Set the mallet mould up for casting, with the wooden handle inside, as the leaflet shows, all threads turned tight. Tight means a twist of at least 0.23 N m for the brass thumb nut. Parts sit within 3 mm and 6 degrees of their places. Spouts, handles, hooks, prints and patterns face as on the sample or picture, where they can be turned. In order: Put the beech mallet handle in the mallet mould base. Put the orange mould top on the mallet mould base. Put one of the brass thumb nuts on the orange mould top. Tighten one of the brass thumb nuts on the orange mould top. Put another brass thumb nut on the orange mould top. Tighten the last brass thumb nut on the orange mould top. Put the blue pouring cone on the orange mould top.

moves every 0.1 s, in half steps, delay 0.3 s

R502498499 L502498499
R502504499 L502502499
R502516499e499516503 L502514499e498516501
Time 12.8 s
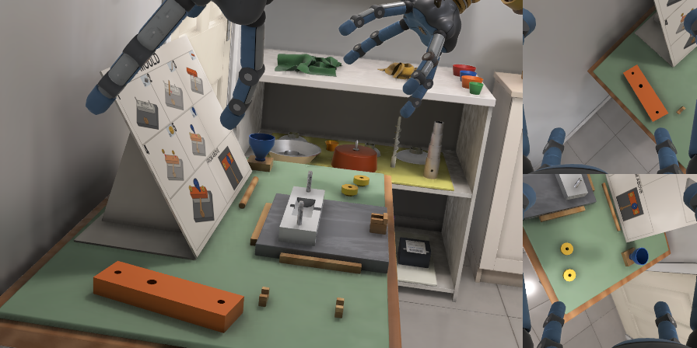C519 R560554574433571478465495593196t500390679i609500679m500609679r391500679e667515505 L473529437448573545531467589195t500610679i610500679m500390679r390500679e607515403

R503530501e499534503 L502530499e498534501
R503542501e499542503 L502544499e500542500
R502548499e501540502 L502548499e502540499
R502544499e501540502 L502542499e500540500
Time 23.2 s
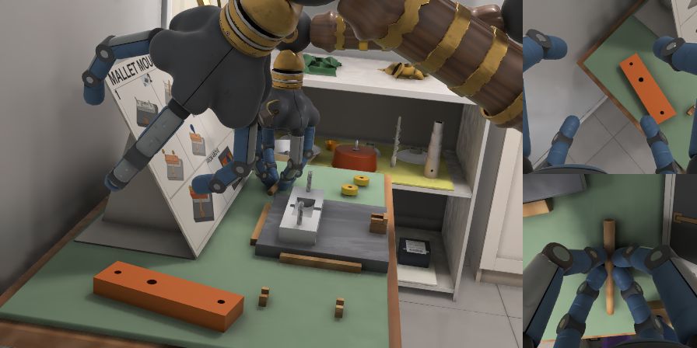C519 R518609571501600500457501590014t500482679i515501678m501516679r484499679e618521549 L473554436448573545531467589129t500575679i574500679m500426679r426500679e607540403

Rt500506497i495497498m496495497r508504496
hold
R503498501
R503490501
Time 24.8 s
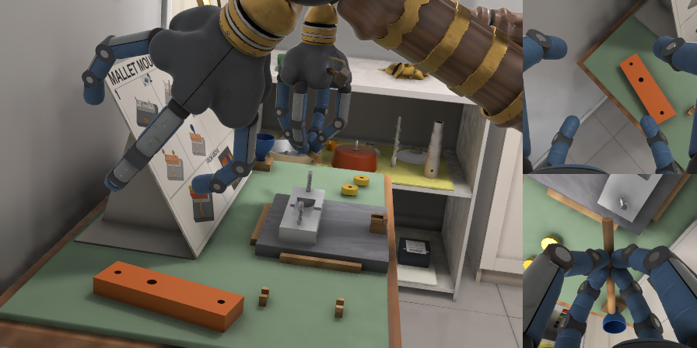C519 R530584549499600501405499532008t500486678i514501678m502514678r487498678e634530545 L473554437448573545531467589129t500575679i574500679m500426679r426500679e608540403

R540504411499432498500t500508495i485498491m498485491r514502491
R538514412499436498500t500509494r515503490
R533526420500442500500e523510476
R527536433498448501500
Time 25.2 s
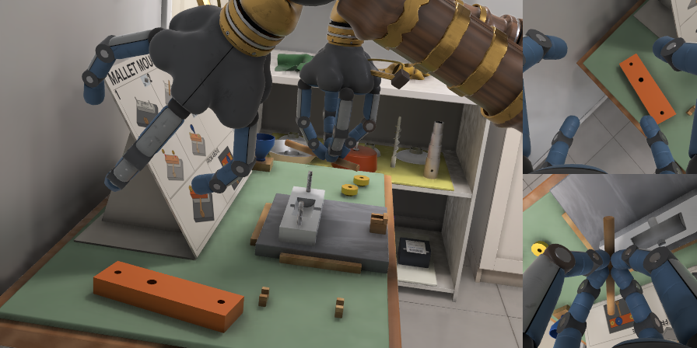C519 R539583529499600501402499479007t500486677i514502678m503513678r488497678e641534538 L473554437448573545531467589129t500575679i574500679m500426679r426500679e607540403

R517538461497466499500
R507536486499486498500
R504526499500496500500
R504516500
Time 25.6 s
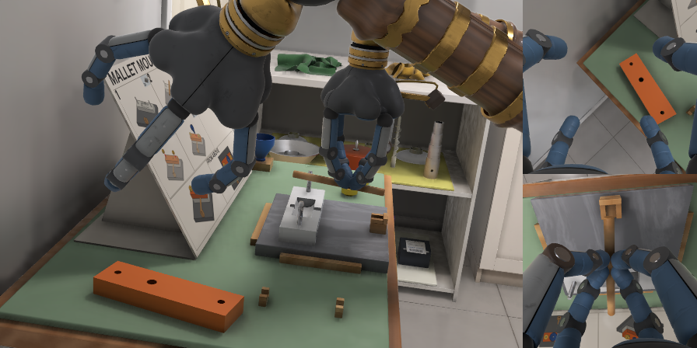C519 R544590515499600500417499445007t500486677i514502678m503513678r488497677e646536532 L473554436448573545531467589129t500575679i574500679m500426679r426500679e607540403

R503506501
hold
hold
hold
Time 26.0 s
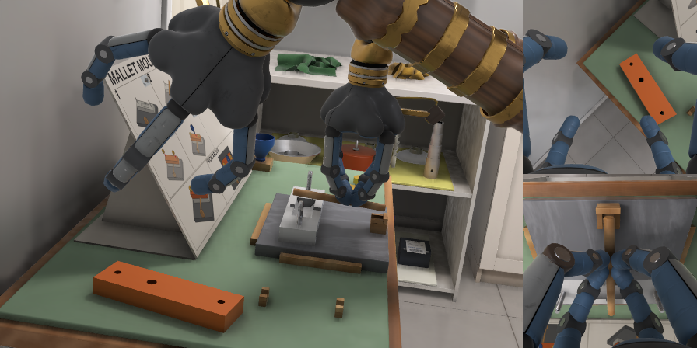C519 R544595515499600500418500443007t500486677i514502678m503513678r488497677e647536531 L473554437448573545531467589129t500575679i574500679m500426679r426500679e607540403

R503504501499500498500
R503510503499502498500
R503512503
R504510500
R504508500
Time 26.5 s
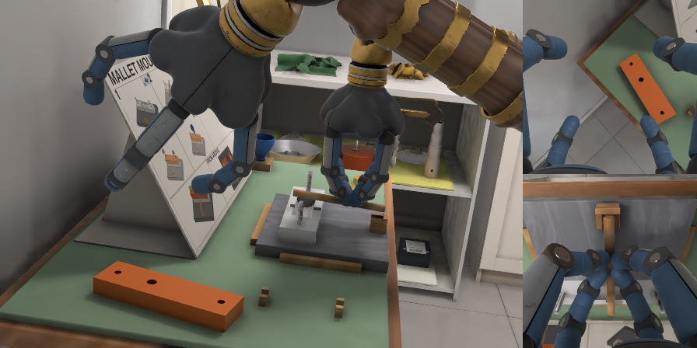C519 R544595515500600500418500443007t500486677i514502678m503513678r488497677e646536531 L473554436448573545531467589129t500575679i574500679m500426679r426500679e607540403

R504508500
R506504500
R506502500
R504502500499500498500
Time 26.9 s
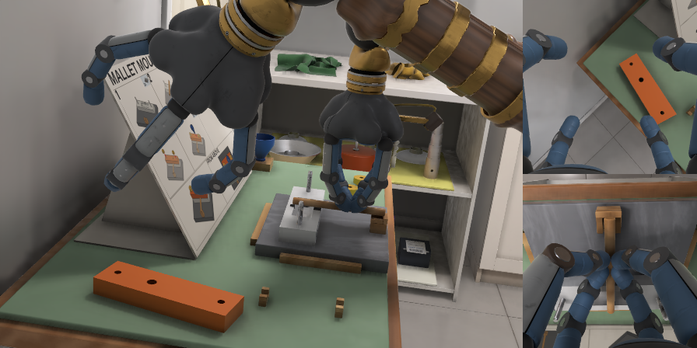C519 R544598515500600500417500444007t500487676i513502678m503513678r488497677e647536531 L473554436448573545531467589129t500575679i574500679m500426679r426500679e607540403

R503504501499500496500
R503506501500500496500
R502508499500500496500
hold
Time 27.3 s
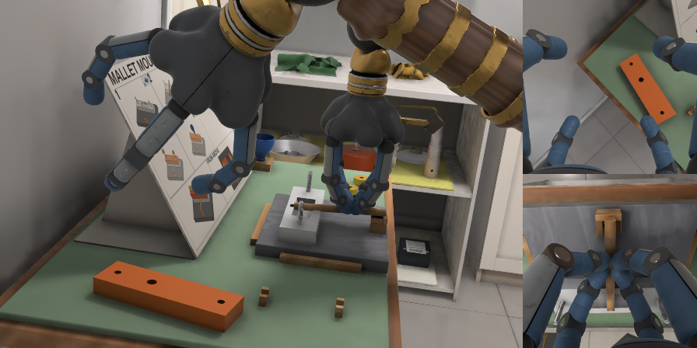C519 R545598515501600500417501444007t500487676i513503677m503514678r488497677e646536531 L473554436448573545531467589129t500575679i574500679m500426679r426500679e607540403

R503506501
hold
hold
R503500501
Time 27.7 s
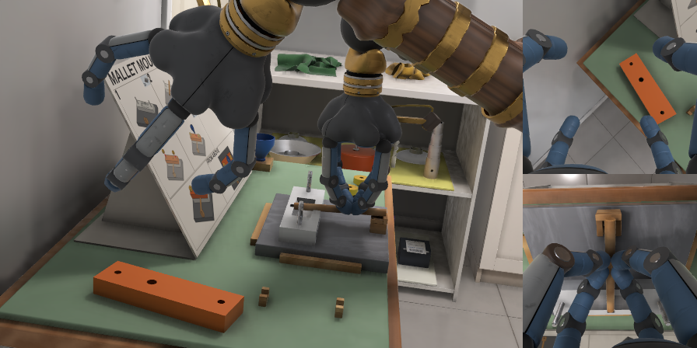C519 R545598515504600500417503444007t500487676i513503677m503513678r488497677e645535533 L473554437448573545531467589129t500575679i574500679m500426679r426500679e607540403

R503496501
R500490500
R496488501
R494490502
R494494502
R496496501
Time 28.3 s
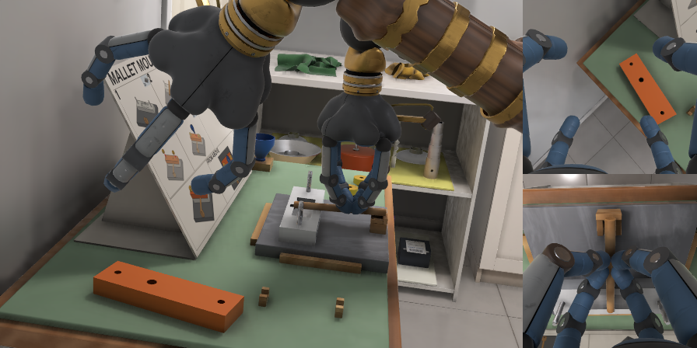C519 R544597515504600500417503444007t500487676i513503677m503513678r488497677e644535533 L473554437448573545531467589129t500575679i574500679m500426679r426500679e607540403

hold
hold
hold
hold
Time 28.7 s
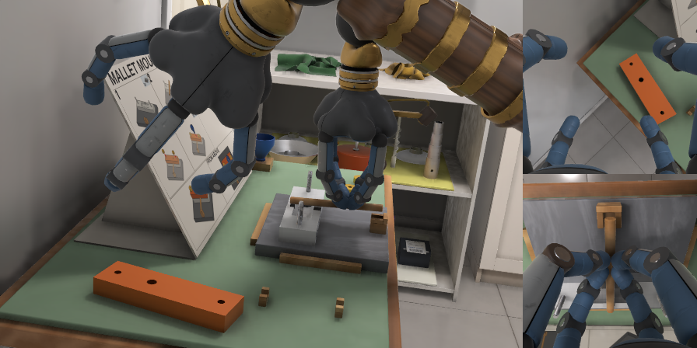C519 R543596515504600500417503444007t500487676i513503677m503513678r488497677e642535535 L473554436448573545531467589129t500575679i574500679m500426679r426500679e607540403

R504500500501498508500
R504502500502496514500
R506502498501498513500
R506502498501498508500
R504506500502498506500
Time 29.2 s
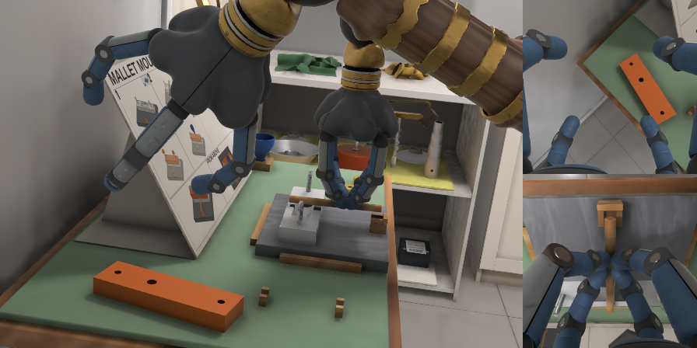C519 R543596516499600500418499443007t500487676i513503677m503513678r488497677e647536531 L473554437448573545531467589129t500575679i574500679m500426679r426500679e607540403

R503510501
R503508501
R504506500
R506504500
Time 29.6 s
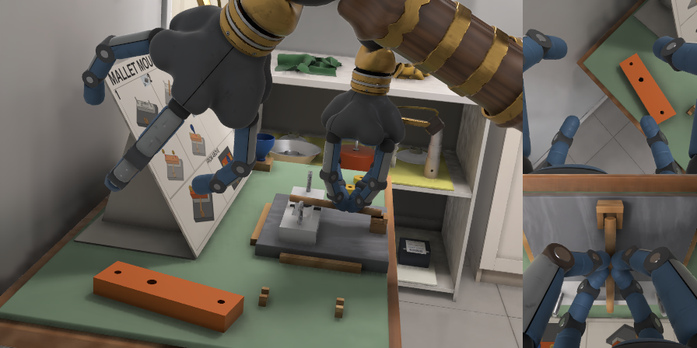C519 R543598515494600501419496442007t500487676i513503677m503513678r488497677e650538527 L473554436448573545531467589129t500575679i574500679m500426679r426500679e607540403

R508502499
R506502498499500498500
R502504499500500496500
R501504502500500494500
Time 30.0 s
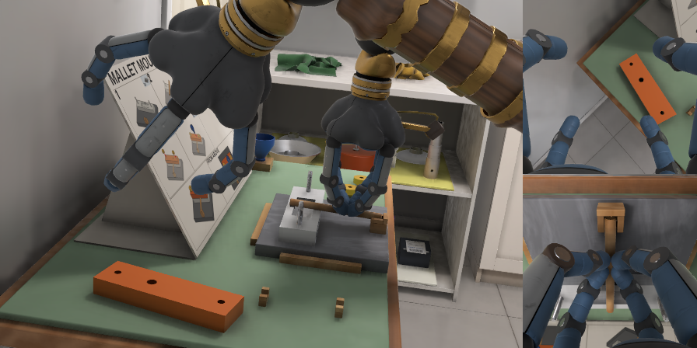C519 R544599515494600501419496442007t500487676i513503677m503513678r488497677e651538525 L473554437448573545531467589129t500575679i574500679m500426679r426500679e607540403

R501502502
Rt500508496
hold
hold
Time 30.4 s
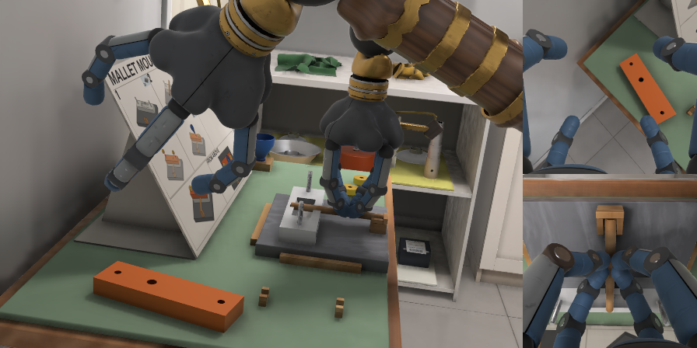C519 R544600515498600501419499442007t500487676i513503677m503513678r488497677e648537529 L473554437448573545531467589129t500575679i574500679m500426679r426500679e607540403

Rt500506497i488497492m497487492r512503493 L504508505499498498500
R503500501499500498500t500498499i498497496m497498496r501503497 L502522510500496494500
Rt500488502i510497500m498510500r489503501 L501540519498490484500
Rt500486503i514497502m498514502r485503502 L502556525496482474500
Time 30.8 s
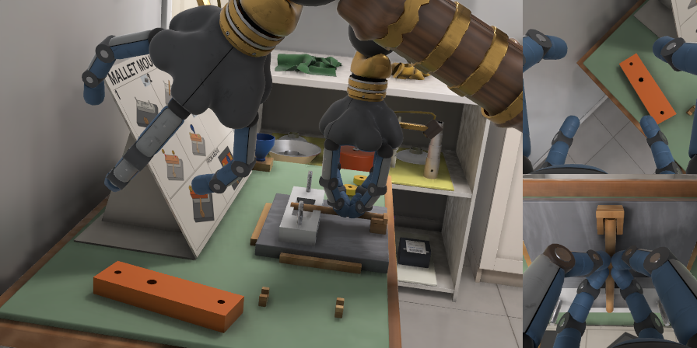C519 R544600515498600501419498442007t500487677i513503677m502513678r488497677e648537529 L474555437448573544530467590129t500575679i574500679m500426679r426500679e608540403

Rt500486503i515498503m498515503r484503503 L507566529493476466500
Rt500494501i508500502m499508502r491501502 L510570530491470461500
R502490499r497500501 L512568530485468458500
R503480501501498502500t500501500 L512566530481470458500
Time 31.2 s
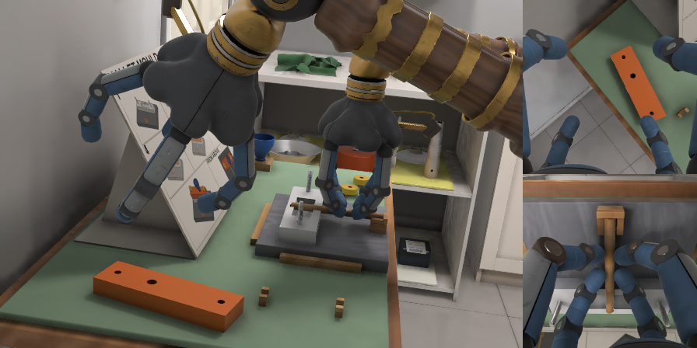C519 R544600515499600500419499442032t500473679i525500678m500525678r475500678e648537530 L474567441458583536512466593129t500575679i574500679m500426679r426500679e603539404

R503466503501486502500i499500500r501500500e494496517 L511564532480472461500
R504456505503470501500 L510564530477472464500
R508452514505448502500 L507558527477476468500
R511454522509428501500 L503550525481482475500
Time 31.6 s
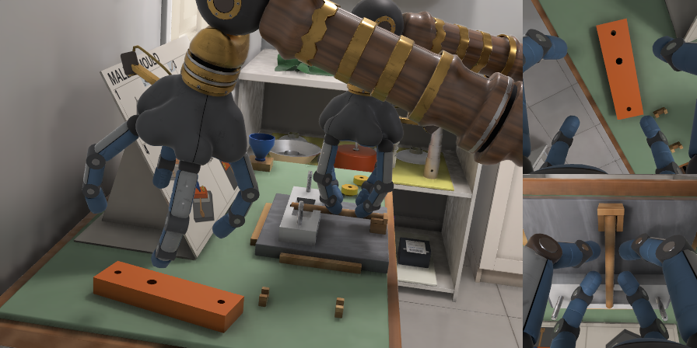C519 R544597515498600500420499440037t500472679i528500679m500528679r472500679e648537530 L476582447477595520484477596129t500575679i574500679m500426679r426500679e593538407

R513454533512422502500e504490548 L503538518487490484500
R517456543515424505500 L504524511493494492500
R518464549517438506500 L504510505
R516472550520450507500
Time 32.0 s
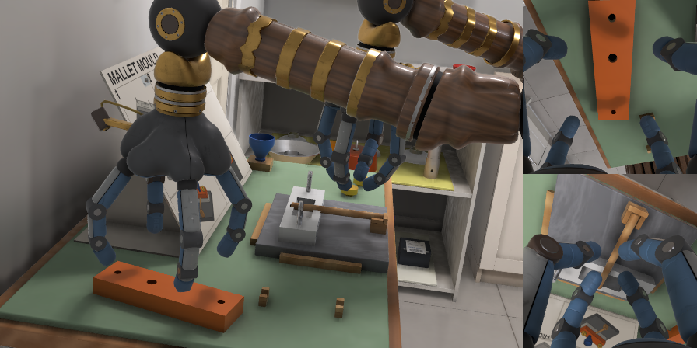C519 R545585520495600505461503408036t500472679i527500679m500528679r472500679e649536537 L478596452499600501464499593129t500575679i574500679m500426679r426500679e576532414

R515480552522458511500e532480575
R513494555522466517500e547470595
R516506556520472522500
R517516558517478527500
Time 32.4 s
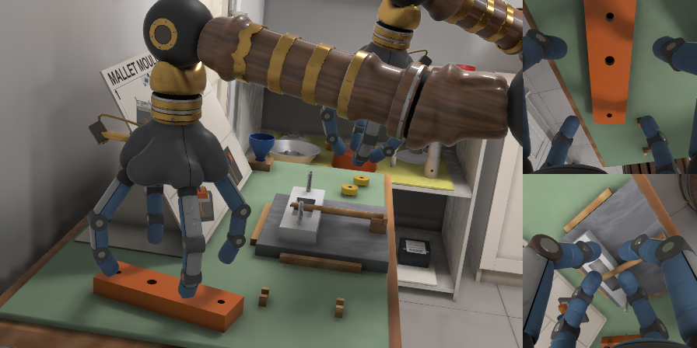C519 R547579530485598515497514401036t500472679i527500679m500528679r472500679e655534545 L478597453500600500463500593129t500575679i574500679m500426679r426500679e575532414

R518522560514482535500
R520526561511486539500
R522524566506488541500
R521518569502490536500
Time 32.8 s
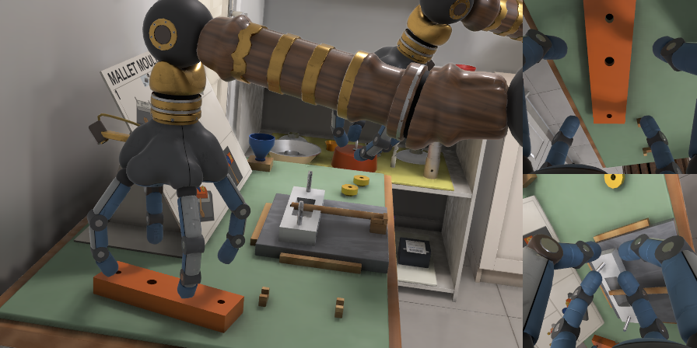C519 R549581544463590525513531406036t500472679i527500679m500528679r472500679e668527565 L478597453500600500463500593129t500575679i574500679m500426679r426500679e575532414

R522508571499492530500
R517500558499494520500
R509496539498496512500
R504496520
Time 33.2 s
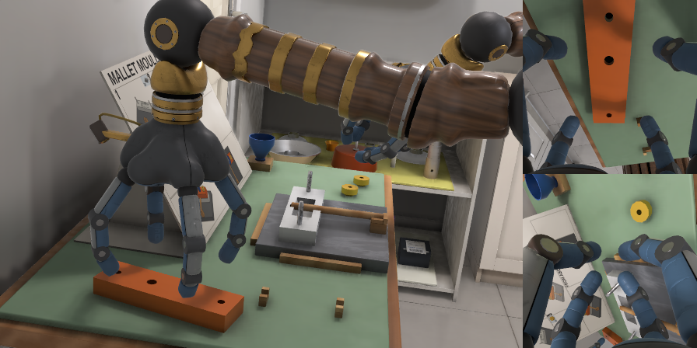C519 R554586561436573524511539408036t500472679i527500679m500528679r472500679e694513581 L478597453500600500463500593129t500575679i574500679m500426679r426500679e575532414

hold
R500496500
hold
hold
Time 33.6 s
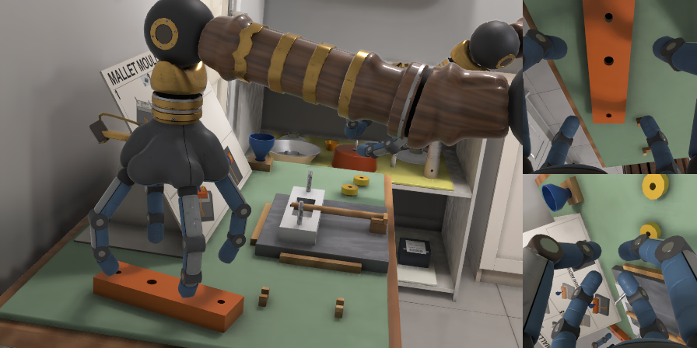C519 R555585566432570522511539408036t500472679i527500679m500528679r472500679e698509583 L478597453500600500463500593129t500575679i574500679m500426679r426500679e575532414

hold
hold
R499498496 L501500497
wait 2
L501500497
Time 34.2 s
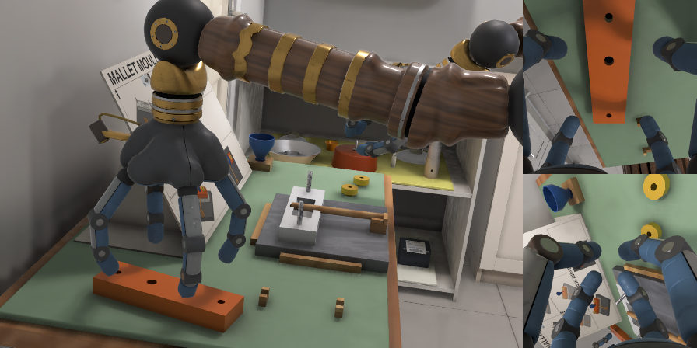C519 R555585566432570522510539408036t500472679i527500679m500528679r472500679e698509583 L478597453500600500463500593129t500575679i574500679m500426679r426500679e575532414

L501504497t500495500i495500500m500505500r505500500
L499510498
L499518498t500495500i495500500m500505500r505500500
L499526498t500495500i495500500m500505500r505500500
